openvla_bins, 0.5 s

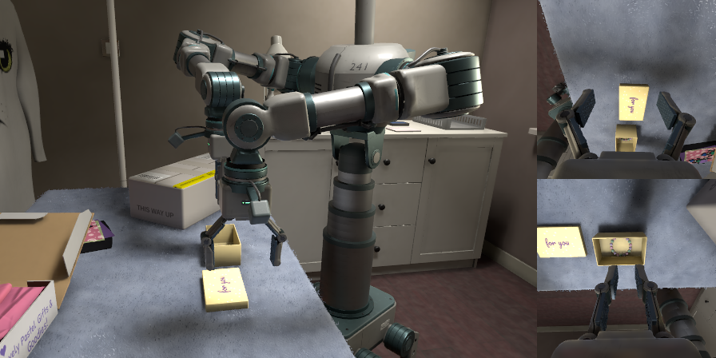R -98 33 854, -2 96 29, -23 -29 93, 26. L -40 132 629, -4 96 27, -98 2 -21, 90. Camera 404, 3 -96 -28

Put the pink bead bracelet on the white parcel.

133 166 119 128 132 128 68 128 128 128 128 128 128 238
